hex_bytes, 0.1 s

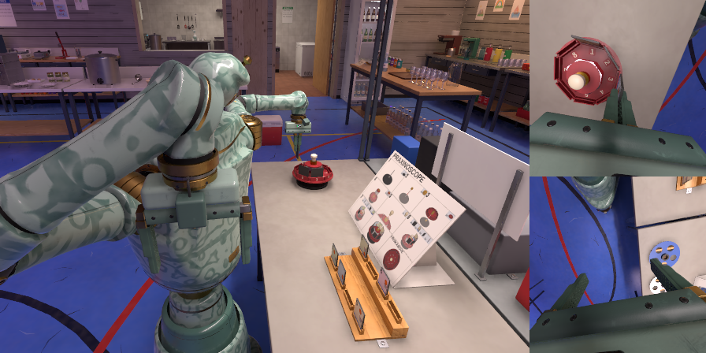R -86 294 353, 2 100 0, 99 -2 14, 110. L 149 539 1397, 0 99 -13, -100 -1 -8, 3. Base. Camera 715, 0 44 90, 100 0 0

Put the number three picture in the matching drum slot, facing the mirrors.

8008008008008008000007DB8058AD800800800FFB800800800
